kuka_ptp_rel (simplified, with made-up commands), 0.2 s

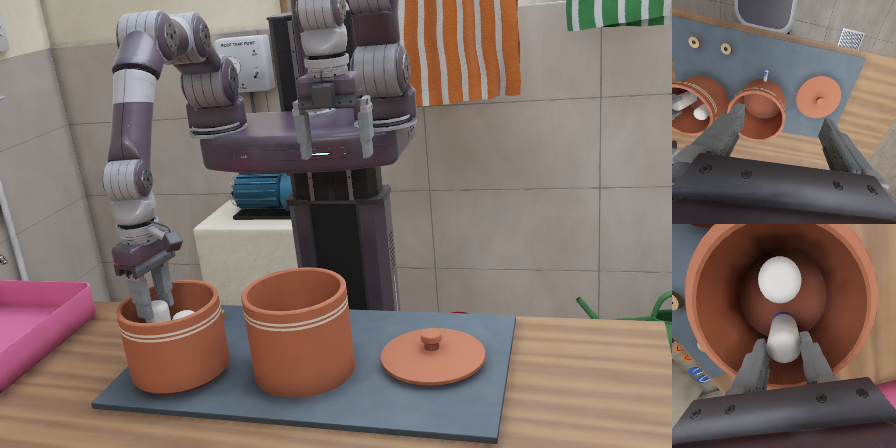R joints -8 48 22 74 0 35 110, 522 -127 133, 0 0 -100, 98 -21 0, 40. L joints 0 2 19 108 0 51 0, 391 187 359, 1 0 -100, 0 100 0, 94. Torso joints 808. Base. Camera 1516 558 663, -89 -31 -34, -28 95 -11

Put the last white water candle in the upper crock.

R: PTP_REL {A1 -0.03, A2 -0.11, A3 0.14, A4 0.05, A5 -0.08, A6 -0.10, A7 24.13}
R: GRIP(30.4)
